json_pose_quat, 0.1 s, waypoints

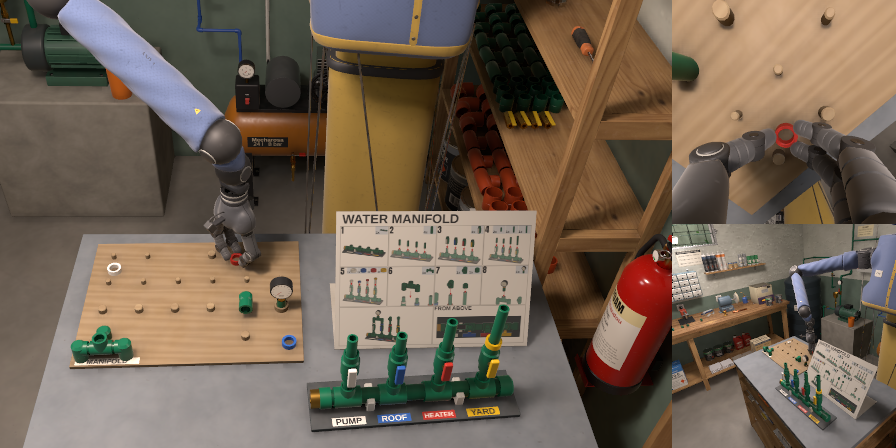R 540 -316 850, 0 -1 -100, -65 -76 1, 19, tips 0 -22 175, 15 21 177, -15 20 177. Base. Camera 1747 -44 2092, -73 -3 -68, -8 100 5
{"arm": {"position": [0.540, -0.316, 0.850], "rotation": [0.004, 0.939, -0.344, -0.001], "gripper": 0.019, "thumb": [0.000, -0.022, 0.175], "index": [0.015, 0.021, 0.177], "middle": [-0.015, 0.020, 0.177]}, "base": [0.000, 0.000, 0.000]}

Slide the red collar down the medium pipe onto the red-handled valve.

{"arm": {"position": [0.539, -0.316, 0.850], "rotation": [0.004, 0.937, -0.348, 0.000], "gripper": 0.004, "thumb": [0.000, -0.010, 0.171], "index": [0.015, 0.010, 0.173], "middle": [-0.015, 0.010, 0.174]}, "base": [0.000, 0.000, -0.001]}
